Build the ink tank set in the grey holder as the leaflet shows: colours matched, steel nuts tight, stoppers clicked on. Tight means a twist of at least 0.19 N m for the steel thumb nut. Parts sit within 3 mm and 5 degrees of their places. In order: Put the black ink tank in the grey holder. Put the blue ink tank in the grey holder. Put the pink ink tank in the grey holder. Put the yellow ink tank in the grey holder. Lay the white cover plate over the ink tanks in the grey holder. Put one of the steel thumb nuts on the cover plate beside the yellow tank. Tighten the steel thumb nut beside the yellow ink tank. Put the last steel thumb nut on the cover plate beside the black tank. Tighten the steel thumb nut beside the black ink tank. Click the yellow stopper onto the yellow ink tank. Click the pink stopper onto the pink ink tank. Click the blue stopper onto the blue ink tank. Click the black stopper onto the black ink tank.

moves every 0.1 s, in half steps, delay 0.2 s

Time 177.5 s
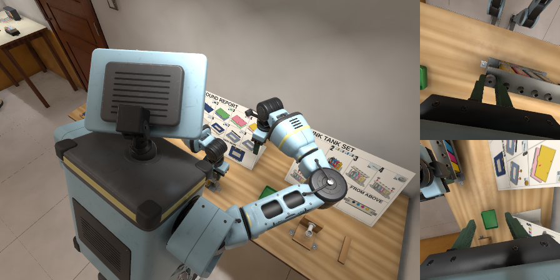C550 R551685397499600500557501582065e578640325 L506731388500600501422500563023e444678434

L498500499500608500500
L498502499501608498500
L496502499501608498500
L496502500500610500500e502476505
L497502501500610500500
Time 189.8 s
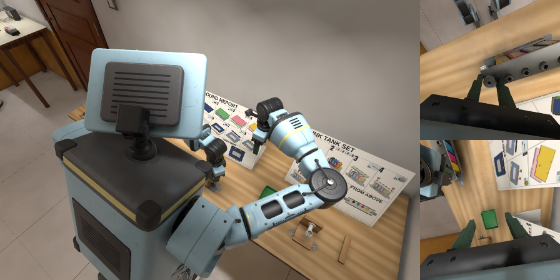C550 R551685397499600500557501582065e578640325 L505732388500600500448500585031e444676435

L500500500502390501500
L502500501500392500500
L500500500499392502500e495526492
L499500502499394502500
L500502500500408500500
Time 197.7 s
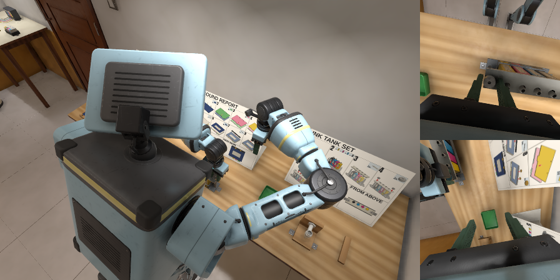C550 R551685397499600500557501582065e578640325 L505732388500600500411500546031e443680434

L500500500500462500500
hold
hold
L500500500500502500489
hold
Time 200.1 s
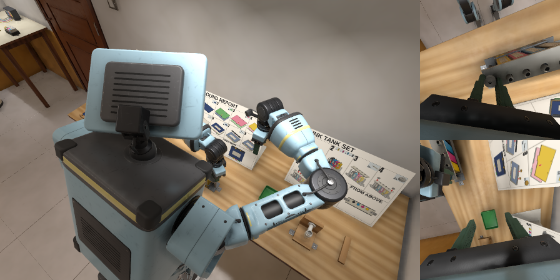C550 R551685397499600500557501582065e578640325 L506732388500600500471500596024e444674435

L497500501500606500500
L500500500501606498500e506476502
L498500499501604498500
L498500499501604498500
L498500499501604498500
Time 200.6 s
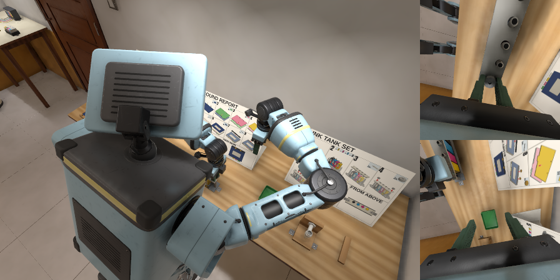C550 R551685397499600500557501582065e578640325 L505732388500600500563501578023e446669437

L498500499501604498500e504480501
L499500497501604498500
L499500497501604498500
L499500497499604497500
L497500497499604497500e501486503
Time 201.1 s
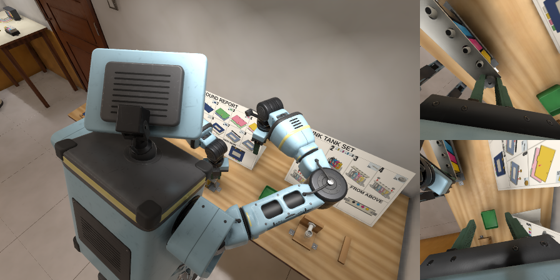C550 R551685397499600500557501582065e578640325 L505732388499600500600501493023e447664437

L496500499499606497500
L496500499501606498500
L496500499501604498500e502486501
L500500500500482500500
hold
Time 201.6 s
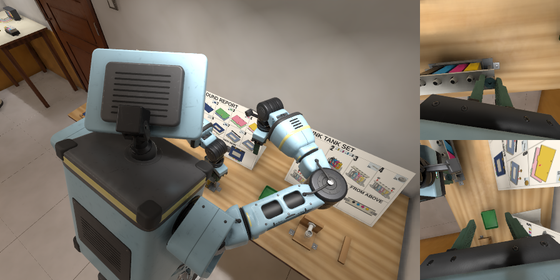C550 R551685397499600500557501582065e578640325 L505732388500600500543500410024e448660437

hold
hold
hold
L499500502500508500490
L499500502500514500500
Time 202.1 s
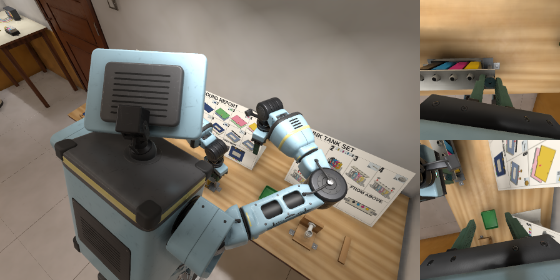C550 R551685397499600500557501582065e578640325 L505732388500600500565500424023e448661437

L500500500500516500500
L500500500500518500500
L500500500500516500500
L500500500500510500500
L500500500500508500500
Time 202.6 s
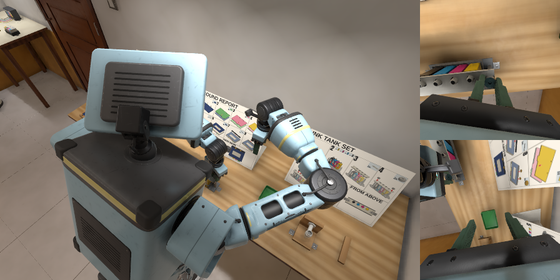C550 R551685397499600500557501582065e578640325 L506732388499600500556500417022e448661436

L500500500500508500500
L500500500500508500500
L500500500500508500500
L500500500500508500500
L500500500500498500500
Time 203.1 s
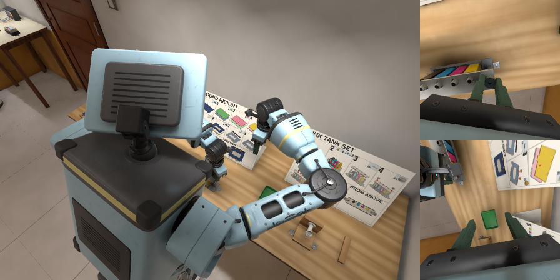C550 R551685397499600500557501582065e578640325 L506732388499600500552501415022e448661436

hold
hold
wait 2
L500500500500500500514
L500500500500500500510
hold
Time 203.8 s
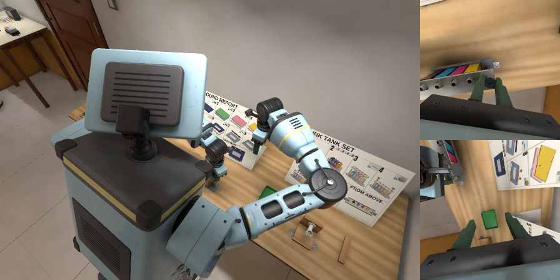C550 R551685397499600500557501582065e578640325 L506732388499600500552501415022e448661436

hold
L500494500
L499472502
L496458516501498498503
L489470553501494496500
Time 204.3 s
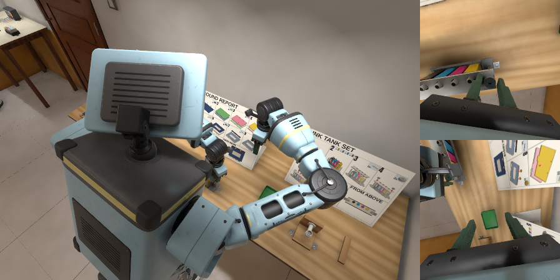C550 R551685397499600500557501582065e578640325 L506732388499600500552501415032e448661436

L479492590504490495504
L474508612505486493500
L473512620505486491503e420492545
L472514622505486491500e420492539
L474512618507486492503
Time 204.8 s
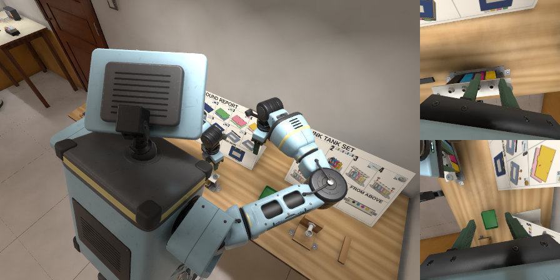C550 R551685397499600500557501582065e578640325 L501727408504600503559500419042e432657447

L474512605507486494500
L478512590507488494500
L487508565504492495500
L490504543503496497500
L497500520
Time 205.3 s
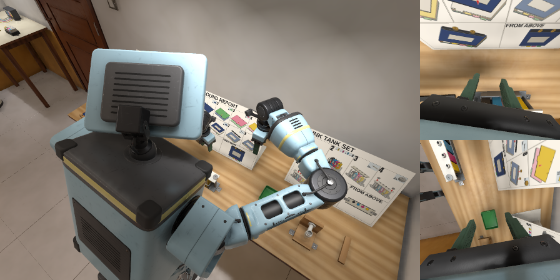C550 R551685397499600500557501582065e578640325 L494730434509599509568500426045e418656452

L500500506500498500504
hold
hold
L499500497500500500497
hold
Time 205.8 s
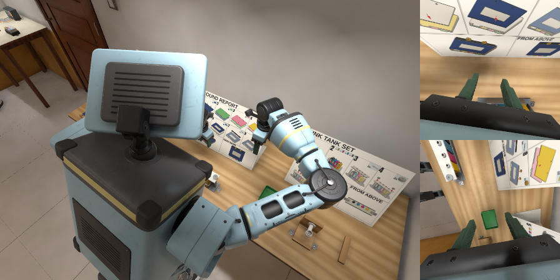C550 R551685397499600500557501582065e578640325 L493730440510599510569500428049e415657453

L500500500
hold
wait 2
B500502500
B501505500
B502508500
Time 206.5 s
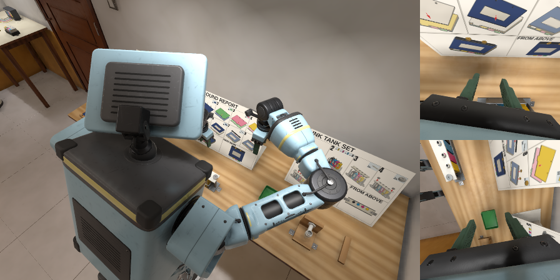C550 R551685397499600500557501582065e578640325 L493730440510599510569500428046e415657453

B503511500
B504514500
B504517500
B504520500
B505522500
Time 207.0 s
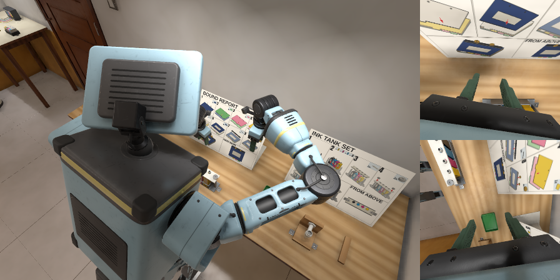C550 R547685401499600500557501582065e575640329 L489730444510599510569500428046e411657456

B506524501
B507527501
B507529500
B507531500
B508533500
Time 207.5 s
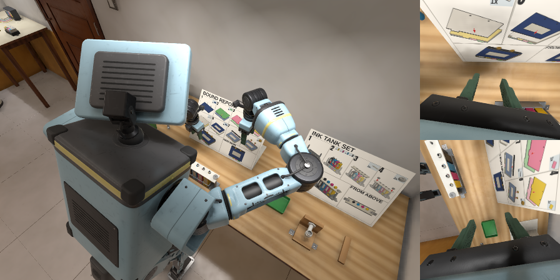C550 R538685411499600500557501582065e567640339 L480730454510599510570500428046e403657466

B509535500
B509536500
B509537501
B509539501
B509539501
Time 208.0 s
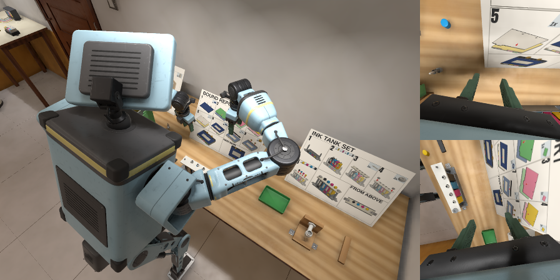C550 R526686426499600500557501582065e555640352 L468730469510599510570500428046e391657480

B509540500
B510540500
B510540500
B510540501
B509539501
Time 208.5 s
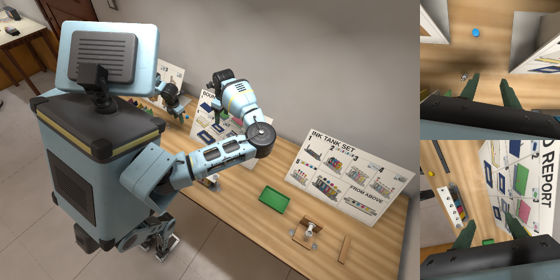C550 R511685442499600500557501582065e540640369 L453730485510599510570500428046e376657496

B509538500
B509538500
B509537500
B509536501
B508534500
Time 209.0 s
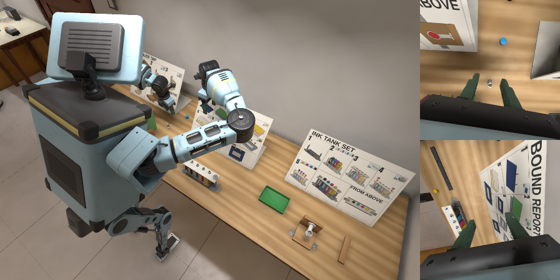C550 R495685460499600500557501582065e523640389 L437730503510599510570500428046e359657515

B508532500
B507530500
B507529501
B506527501
B506524500
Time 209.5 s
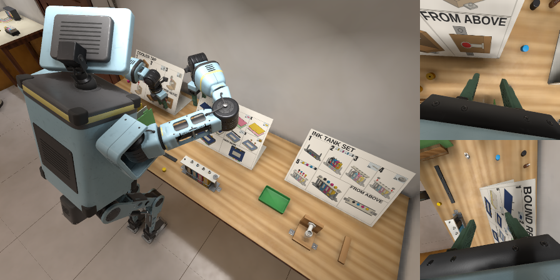C550 R485685472499600500557501582065e514640400 L426730515510599510570500428046e349657526

B505521500
B504518500
B503515500
B503512500
B503510500
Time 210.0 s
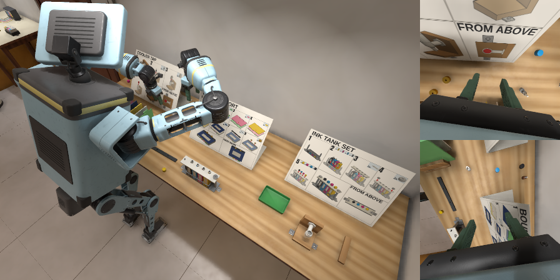C550 R476685481499600500557501582065e505640409 L418730524510599510570500429046e340657536

B502507500
B501504500
hold
hold
hold
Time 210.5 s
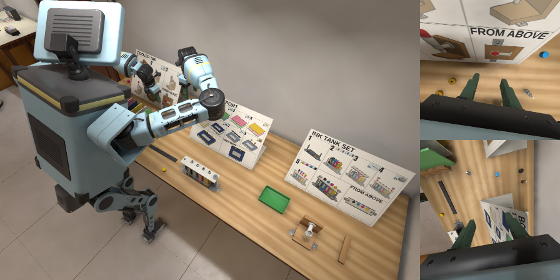C550 R474685485499600500557501582065e502640413 L415730527510599510570500429046e337657539

hold
hold
L487490519501498498500
L474480542503496499500
L459468566503494497500
L447460581503494497500
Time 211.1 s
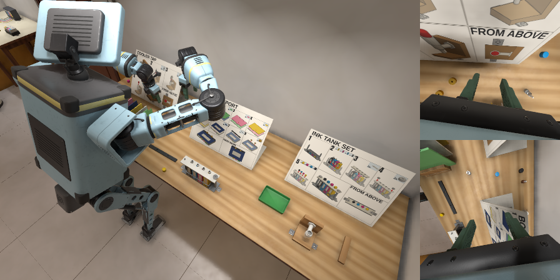C550 R474685484499600500557501582065e502640413 L415730528510599510570500429046e336656540

L440452593504492495500
L437452596506492496500e425472502
L436452598505490498500e430472498
L436450600505490498500e434476495
L436450600506492496500e439482492
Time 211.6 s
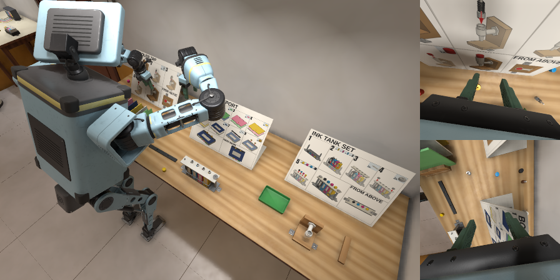C550 R474685484499600500557501582065e502640413 L400719550513598514575500434046e317651541

L434452599506492496500e448484491
L436448600506490496500
L436450598505490498500
L436450600505490498500
L437450601506492496500
